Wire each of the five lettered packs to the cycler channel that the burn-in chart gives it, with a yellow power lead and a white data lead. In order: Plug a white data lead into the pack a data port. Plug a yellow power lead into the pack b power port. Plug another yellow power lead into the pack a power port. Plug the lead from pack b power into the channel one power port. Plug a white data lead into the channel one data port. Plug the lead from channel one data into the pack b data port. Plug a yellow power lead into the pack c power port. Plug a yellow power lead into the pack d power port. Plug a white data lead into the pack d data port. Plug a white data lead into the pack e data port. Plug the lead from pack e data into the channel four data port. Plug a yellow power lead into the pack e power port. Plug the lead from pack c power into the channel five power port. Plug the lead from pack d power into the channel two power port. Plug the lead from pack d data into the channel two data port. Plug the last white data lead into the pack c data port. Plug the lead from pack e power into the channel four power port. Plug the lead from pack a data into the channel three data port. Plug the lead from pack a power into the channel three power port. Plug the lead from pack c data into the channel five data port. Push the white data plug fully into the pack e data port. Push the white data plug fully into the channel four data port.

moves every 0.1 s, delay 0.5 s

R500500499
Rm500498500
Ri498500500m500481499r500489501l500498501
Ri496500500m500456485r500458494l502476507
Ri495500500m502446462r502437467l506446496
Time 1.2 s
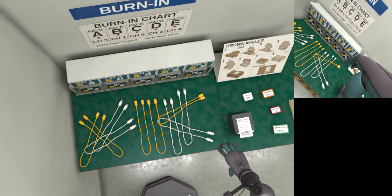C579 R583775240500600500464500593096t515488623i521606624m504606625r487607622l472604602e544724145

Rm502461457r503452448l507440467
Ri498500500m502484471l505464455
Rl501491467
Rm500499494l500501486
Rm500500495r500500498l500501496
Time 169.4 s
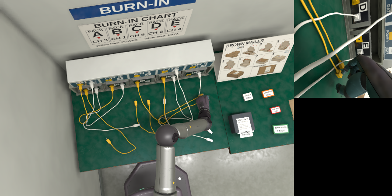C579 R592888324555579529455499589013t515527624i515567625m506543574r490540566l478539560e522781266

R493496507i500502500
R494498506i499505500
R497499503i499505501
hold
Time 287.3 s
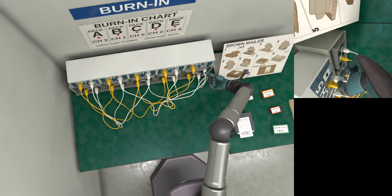C579 R585845356414500551501600500002t514535624i516558625m507545563r490543556l478541551e578768271

hold
hold
hold
hold
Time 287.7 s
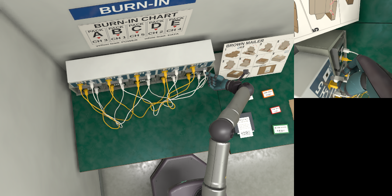C579 R585845356414500551501600500002t514535624i516558625m507545563r490543556l478541551e578768271

hold
hold
hold
hold
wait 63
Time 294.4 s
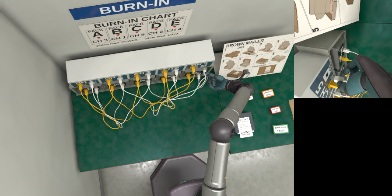C579 R585845356414500551501600500002t514535624i516558625m507545563r490543556l478541551e578768271

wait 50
R500500502498499501500
R501500504495498501500
R502501506494497502500
R502500505494497502500
R501500505496497501500
R499499505
R499498506499500500500
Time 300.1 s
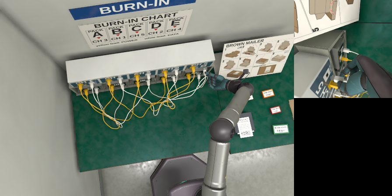C579 R584846357413501550500600498002t514535624i516558625m507545563r490543556l478541551e579770271

R499498506498500501500
R499498507497500502500
R499498506496500502500
hold
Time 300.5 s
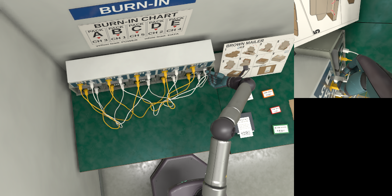C579 R585846359412503547499600492002t514535624i516558625m507545563r490543556l478541551e581774273

R498497503
hold
hold
hold
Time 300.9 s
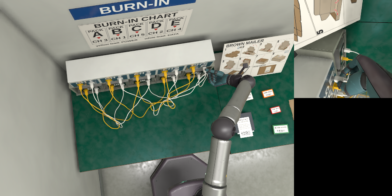C579 R585846361412503547497599488002t513535624i516558626m507545563r490543556l478541551e583776273

R498499501t505526489i505474488
R497499501t505531486i506469484
R497498503499500501500
R496497504498500502500t506531486
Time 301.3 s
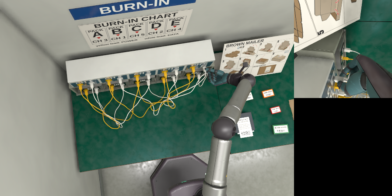C579 R585845362412503547497599487002t513535624i516558626m507545563r490543556l478541551e583777273

R496496506497500502500i506468484
R496496507497500502500
R496496509498500502500
R495496509499501502500
R495496507
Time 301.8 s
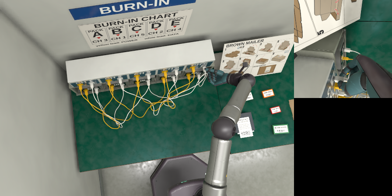C579 R584846362412503547496599486001t512536624i516558626m507545563r490543556l478541551e584778274

hold
hold
hold
R498498502501500500500i507467483l500501500
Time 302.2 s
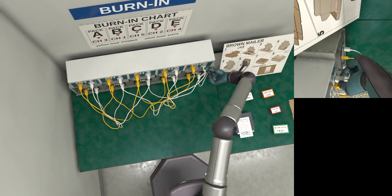C579 R584845363412503547494598482000t511537624i516559626m507545563r490543556l478541551e585780274

R499499500t507521492i505475489m500500502r500499502l500500501
R500499500500500500500t505503498i501493496m500500504r500499504l501498505
R501499499t505491501i500506499m500499506r500497507
R508498496501501500500t505490501i500508500m500499508r500498507l501498506
R517499490502501500500t504490501i499508500
R526504483504501499500t501496500i499504500m500499504l500500503e508496498
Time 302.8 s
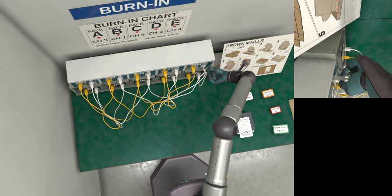C579 R584845364412503547494598481000t510537623i516559626m507545564r490543556l478542551e585780274

R529512479505501498500t500499500i500501500r500500502e509499499
R522527481506501498500t499501500e506506500
R510539485507501497500i500499500e502513503
R500548489508501497500e498518504
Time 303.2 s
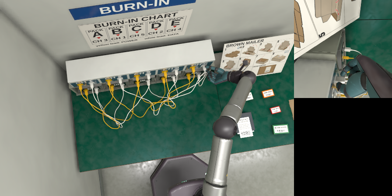C579 R587845363412503548493598482013t516527624i515566625m507544572r490540564l479539558e586779274

R495549491508502497500e499521506
R494549494507502498500e498525505
R495545497506502498500e500526504
R496539498504501498500
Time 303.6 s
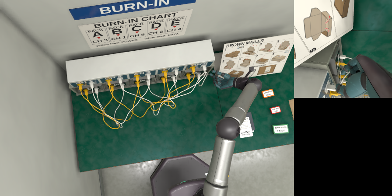C579 R595854357413502549496599489014t515527624i515567625m507543574r490540566l479539560e589781274

R497530499503501498500
R498518499
hold
hold
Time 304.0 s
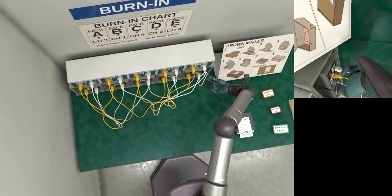C579 R593871355414500551498600498013t515527624i515567625m507543574r490540566l479539560e588789276

hold
hold
hold
hold
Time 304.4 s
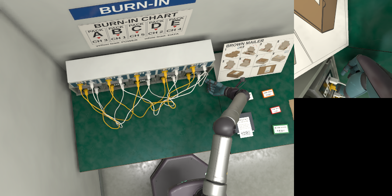C579 R592879355414500551500600500013t515527624i515567625m507543574r490540566l479539560e589794276

R499498499
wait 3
R494500503
R487500506
R481500509
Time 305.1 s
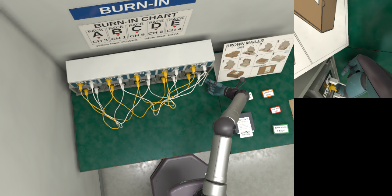C579 R592879355414500551500600500013t515527624i515567625m507543574r490540566l479539560e589794276

R480500509t500505500i500496500
R482500507
R485500505t500504500i500496500
R491499503t500504500i500496500
Rt500504500i500496500
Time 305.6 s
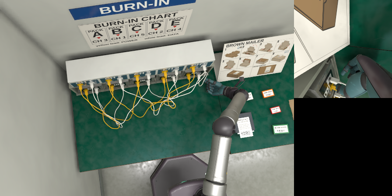C579 R589879356414500551500600500013t515527624i515567625m507543574r490540566l479539560e587794276

Rt500504500i500500501
Rt500504500i500501500
Rt500502499i501496499
Rt501507497i502490497m500500498r500500498l500500499
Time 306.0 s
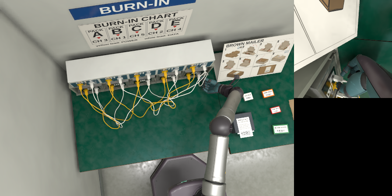C579 R583880359414500551500600500006t515532624i515563625m507543574r490540566l479539560e585794277

Rt501512495i502485495m500500497r500500497l500500497
Rt501514495i502485495m500500497r500500497l501500497
R500499499500499500500t502517494i503483493m500500497r500500497
R501499500499495500500t503526489i505474488m500500497r500500497l501501498
